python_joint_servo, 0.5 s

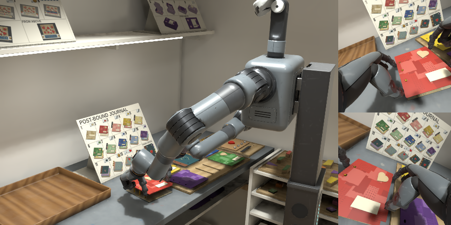R joints 26 15 -73 89 -10 -81 110, 483 56 45, 9 18 -98, 90 -43 0, 46, tips 16 3 124, 27 87 125, 6 44 73, -13 40 65. L joints 34 70 -83 100 12 -12 88, 508 219 43, -8 -31 -95, -98 20 2, 46, tips 16 -4 123, 27 -89 125, 6 -44 73, -13 -40 65. Torso joints 778. Base. Camera -268 1542 806, 42 -87 -27, -90 -44 3
right.servo_j([0.462, 0.262, -1.270, 1.546, -0.173, -1.406, 1.922])
right.gripper.move(0.046)
right.move_thumb(0.016, 0.003, 0.124)
right.move_index(0.027, 0.087, 0.125)
right.move_middle(0.006, 0.044, 0.073)
right.move_ring(-0.013, 0.040, 0.065)
left.servo_j([0.600, 1.227, -1.447, 1.745, 0.216, -0.202, 1.538])
left.gripper.move(0.046)
left.move_thumb(0.016, -0.004, 0.123)
left.move_index(0.027, -0.089, 0.125)
left.move_middle(0.006, -0.044, 0.073)
left.move_ring(-0.013, -0.040, 0.065)
torso.move(0.778)
base.move(0.000, 0.000, 0.000)

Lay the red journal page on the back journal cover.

right.servo_j([0.454, 0.240, -1.287, 1.466, -0.191, -1.349, 1.949])
right.move_thumb(0.017, 0.003, 0.124)
right.move_ring(-0.013, 0.040, 0.066)
left.servo_j([0.550, 1.162, -1.417, 1.658, 0.195, -0.169, 1.524])
left.move_thumb(0.017, -0.004, 0.124)
left.move_index(0.028, -0.089, 0.125)
